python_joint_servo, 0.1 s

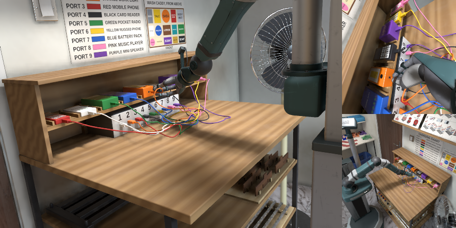R joints -80 60 81 -19 115, 166 771 917, -40 89 -20, 77 21 -60, 0, tips 18 40 124, 23 52 125, 6 57 125. Torso joints 645. Base. Camera -702 6 1117, 75 61 -25, 61 -79 -8
arm.servo_j([-1.403, 1.039, 1.417, -0.331, 2.006])
arm.gripper.move(0.000)
arm.move_thumb(0.018, 0.040, 0.124)
arm.move_index(0.023, 0.052, 0.125)
arm.move_middle(0.006, 0.057, 0.125)
torso.move(0.645)
base.move(0.000, 0.000, 0.000)

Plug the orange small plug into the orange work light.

arm.servo_j([-1.404, 1.043, 1.408, -0.328, 2.008])
arm.move_thumb(0.016, 0.046, 0.122)
arm.move_index(0.022, 0.050, 0.124)
arm.move_middle(0.006, 0.052, 0.123)
